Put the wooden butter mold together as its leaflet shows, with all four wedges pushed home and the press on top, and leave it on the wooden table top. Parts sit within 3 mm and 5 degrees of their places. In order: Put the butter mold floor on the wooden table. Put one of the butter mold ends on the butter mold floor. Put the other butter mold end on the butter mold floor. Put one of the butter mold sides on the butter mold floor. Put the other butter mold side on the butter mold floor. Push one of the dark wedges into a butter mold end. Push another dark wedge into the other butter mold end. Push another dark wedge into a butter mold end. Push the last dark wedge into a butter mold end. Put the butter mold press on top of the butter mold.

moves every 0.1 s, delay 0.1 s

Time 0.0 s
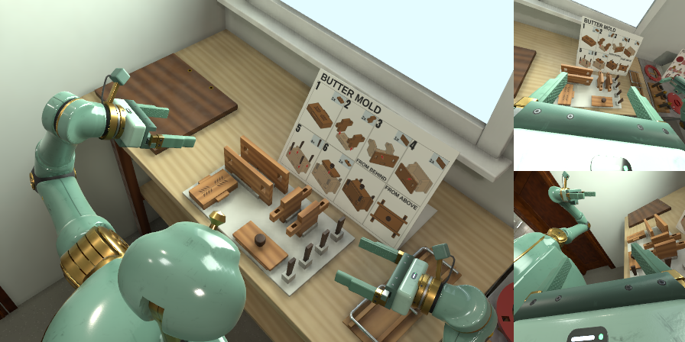C548 R545696370415506552551532579110e572737286 L462670430576550541554486417110e389706425

hold
R499496499e503493496 L499497499
R499489499e508480489 L499489498e493488495
R499480498e509467486 L498480498e489478493
R499475498501500499500e508462487 L498474498e489473493
R499473499e506462490 L499473499e491471494
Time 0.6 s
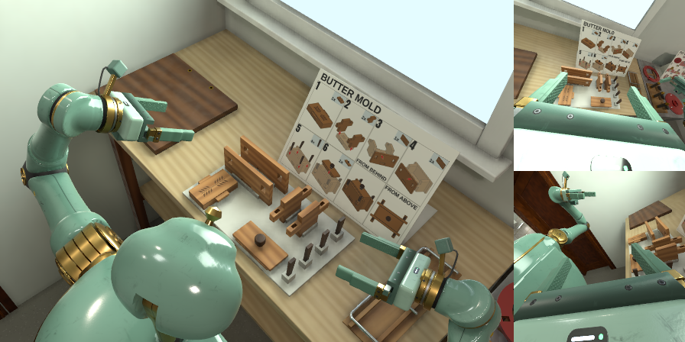C548 R544689369415507552551531580110e576725282 L462663430576550541554486417110e386697423

R501476500e504465492 L501475500e492473495
R501480500e502468492 L501480500e494478495
R501487500499500501500e500473492 L501486500e496486494
R501495501e500484494 L501494501e497494496
hold
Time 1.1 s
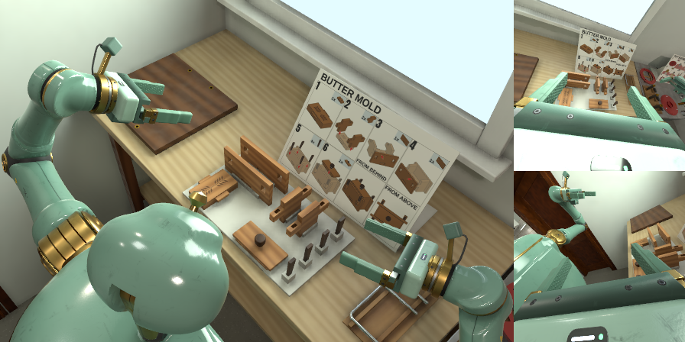C548 R544680369415506552551532580110e577709278 L462654430576550541554486417110e383687421

hold
hold
L499499499
hold
B499503498
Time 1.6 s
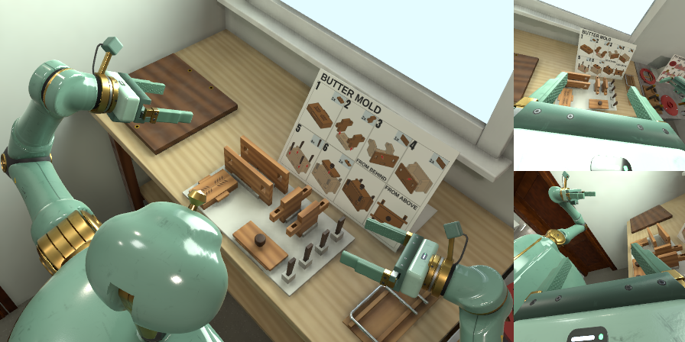C548 R545680370415506552551532580110e577709278 L462654430576550541554486417110e383687421

B499508494
B498513490
B497518486
B496523482
B495527479
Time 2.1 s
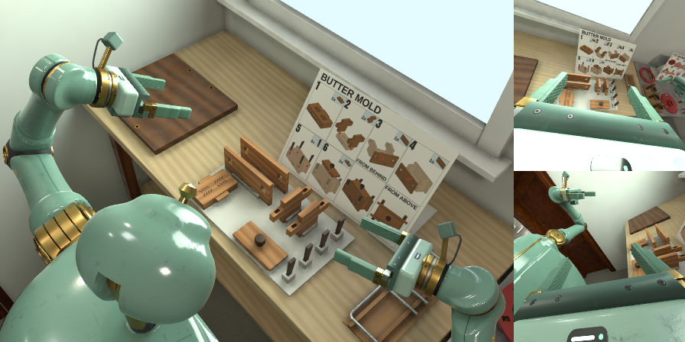C548 R541680371417506556554532577110e570709278 L462654435578550538551486415110e382687429

B495532475
B494536472
B493540469
B493543467
B493546465
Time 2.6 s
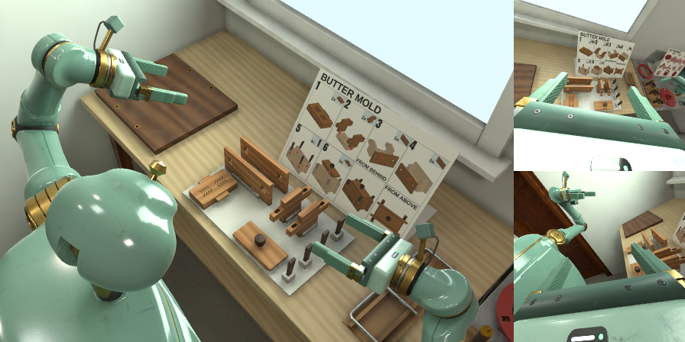C548 R532680374424506564562532571110e551709279 L460654446581550530542486410110e380687449

B493548463
B493550462
B493551461
B492551460
B492551461
